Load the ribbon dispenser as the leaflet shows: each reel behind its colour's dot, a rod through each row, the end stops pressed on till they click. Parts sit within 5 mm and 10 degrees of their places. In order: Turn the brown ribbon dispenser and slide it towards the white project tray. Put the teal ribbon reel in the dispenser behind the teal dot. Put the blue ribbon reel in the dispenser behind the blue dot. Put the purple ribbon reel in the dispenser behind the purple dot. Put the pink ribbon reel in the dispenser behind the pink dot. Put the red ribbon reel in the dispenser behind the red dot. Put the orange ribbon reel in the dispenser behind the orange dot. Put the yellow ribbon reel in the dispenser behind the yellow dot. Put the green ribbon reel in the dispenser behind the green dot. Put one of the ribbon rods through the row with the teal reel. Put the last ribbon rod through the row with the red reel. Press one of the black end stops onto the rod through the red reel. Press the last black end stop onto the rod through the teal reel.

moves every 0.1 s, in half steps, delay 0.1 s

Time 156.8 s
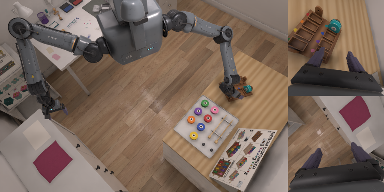C564 R334785364495599484406489467094e335665431 L639846415561578511550472418072e598748473

L436506448472482520500
L439506448472482520500
L437504450472482520500
L440504449472484520500
L442504453472484520500
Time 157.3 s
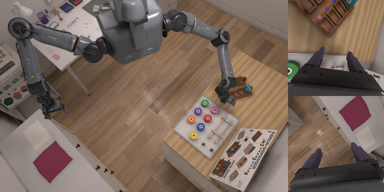C564 R334785364495599484406489467094e335665431 L621847400545589498569464438072e595752472

L444504454472484520500
L444504454472484520500
L446502458472484520500
L445502459471484522500
L447502461473486523500
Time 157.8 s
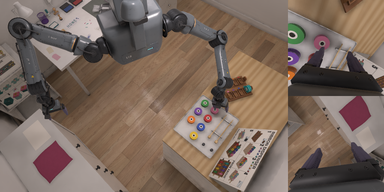C564 R334785364495599484406489467094e335665431 L605848387529593479585465460072e593756474

L446502462473486523500
L448500463473486523500e491508513
L446500465473486523500e491508513
L448500466475486524500
L444502468476488525500
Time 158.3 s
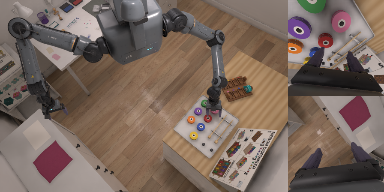C564 R334785364495599484406489467094e335665431 L591849377513590458595477480072e590759478

L440506463477488524500
L440512461480490523500
L441520462485492519500
L451524466491494513500
L465518477
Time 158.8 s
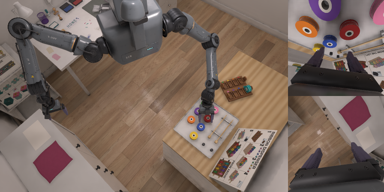C564 R334785364495599484406489467094e335665431 L575851367500582442600496494072e583767478

L484506487498498503500
L498502496
hold
hold
hold
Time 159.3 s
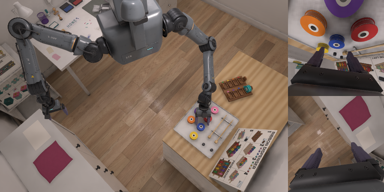C564 R334785364495599484406489467094e335665430 L570854363497580441600500496072e580770476

hold
L500506500
L499512497
L497526493502502501500
L498538492
L498540492
L500536493500500500494
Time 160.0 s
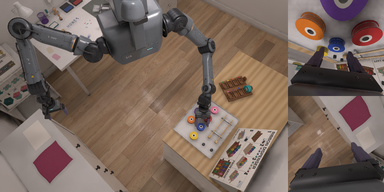C564 R334785364495599484406489467094e335665430 L570860362496581441600500495072e577772473

L502522494
L501512498
L498504499500500500494
L497502501500500500494
L500500500500500500494
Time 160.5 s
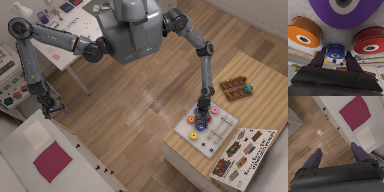C564 R334785364495599484406489467094e335665430 L570865361496581441600500495064e575775470

L502500501500500500494
L500500500500500500494
hold
L500500500500500500494
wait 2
L500496500501500498500
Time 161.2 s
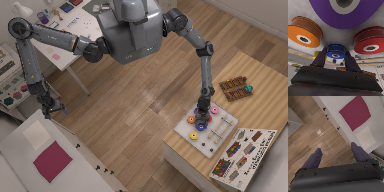C564 R334785364495599484406489467094e335665430 L570865361496581441600500495057e575775470

L498490499
L497474498502502494500
L497456498503506488500
L503442502509508482500
L511436509513510477500
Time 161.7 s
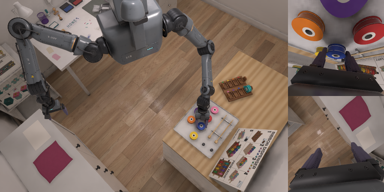C564 R334785364495599484406489467094e335665431 L569858361501582443599494492057e577773471

L528448523516512475500
L544466536519514474500
L556480546519516474500e536464507
L561488552521516475500
L565492554524516475500
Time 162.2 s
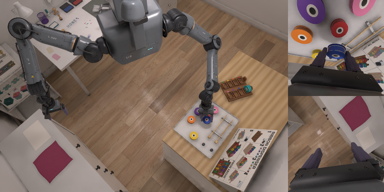C564 R334785364495599484406489467094e335665431 L580847370515589456593472476057e586765473

L565494554525516476500
L566496553525516476500
L566496553525516476500
L563496550524516478500
L564494549524516478500
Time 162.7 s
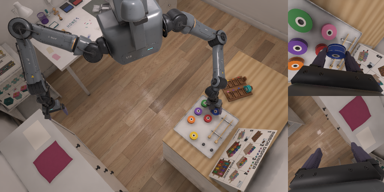C564 R334785364495599484406489467094e335665431 L598846385531592474580461454057e592757475

L565496550527518477500
L564496549529518478500
L563494546526516479500
L563496546526514479500
L563496546528514480500
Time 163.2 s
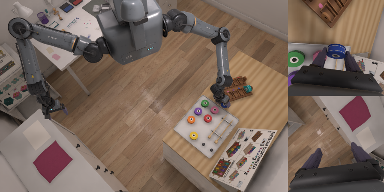C564 R334785364495599484406489467094e335665431 L616844398547588491562460432057e596751475

L561494545528516480500
L560492547530516479500
L559492546529514481500
L560492544529512481500
L559492546529512481500
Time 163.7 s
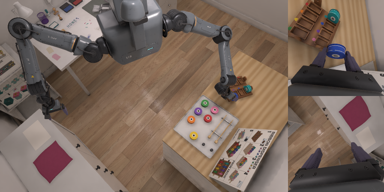C564 R334785364495599484406489467094e335665431 L633842411562578506544472415057e598748475

L557492544531514482500
L559494546531512482500
L560500547529510485500
L559508548525508488500
L554512542520504491500
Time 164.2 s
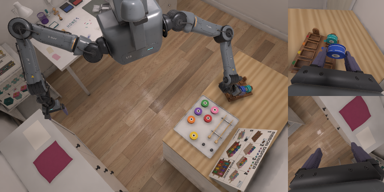C564 R334785364495599484406489467094e335665431 L649842424575564519531492405057e599746474

L540512533515502495500
L522508517507502497500
L509506508503502499500
hold
hold
